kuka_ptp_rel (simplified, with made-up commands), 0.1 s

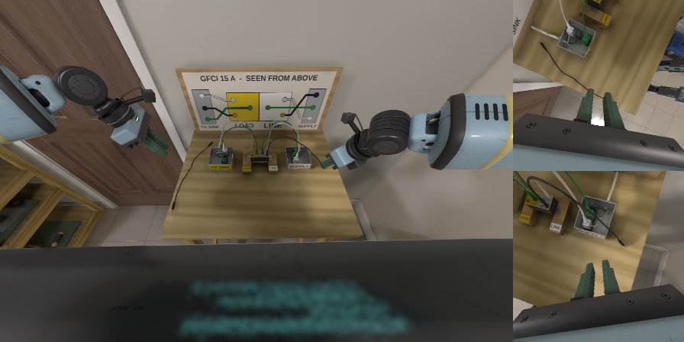R joints 121 56 -124 120 71 -49 41, 470 -243 135, 39 19 -90, 48 -88 3, 15. L joints 113 59 -103 102 107 -69 -39, 479 267 198, 8 -34 -94, -98 -20 -1, 18. Torso joints 499. Base. Head -1 52. Camera 113 -2 556, 61 -1 -79, -2 -100 0

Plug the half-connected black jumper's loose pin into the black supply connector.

R: PTP_REL {A1 0.40, A2 0.54, A3 0.04, A4 -0.97, A5 3.22, A6 -0.80, A7 -4.75}
L: PTP_REL {A1 0.06, A2 0.02, A3 0.01, A4 0.10, A5 -0.03, A6 -0.01, A7 0.09}
